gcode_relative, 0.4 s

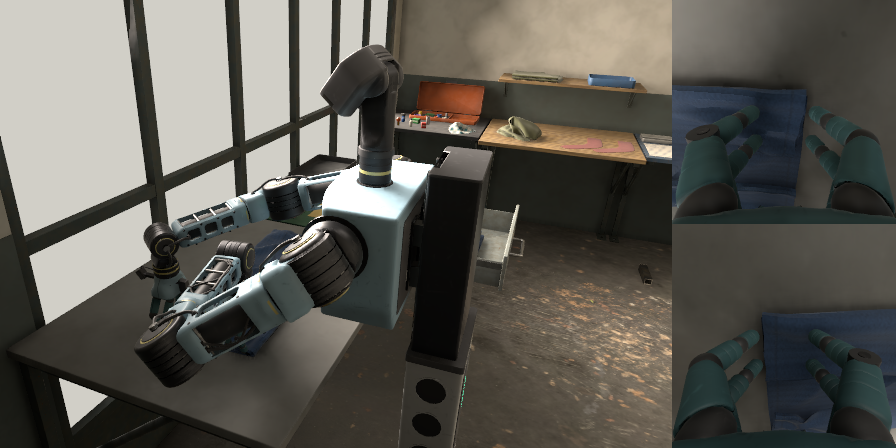R 540 13 774, 0 -8 -100, -1 -100 8, 51, tips 19 -33 131, 19 33 131, -19 33 131, -19 -33 131. L 345 16 774, 0 -7 -100, -1 100 -7, 51, tips 19 34 131, 19 -33 131, -19 -33 131, -19 33 131. Base. Camera -192 886 1512, 31 -86 -40, -94 -35 3

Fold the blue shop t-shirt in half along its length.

T1 G91 G1 X1.0 Y1.1 Z-11.0 A-0.6 B0.1 C-0.8 S50.8
T2 G91 G1 X-0.2 Y2.4 Z-11.7 A-0.5 B0.0 C0.1 S50.8
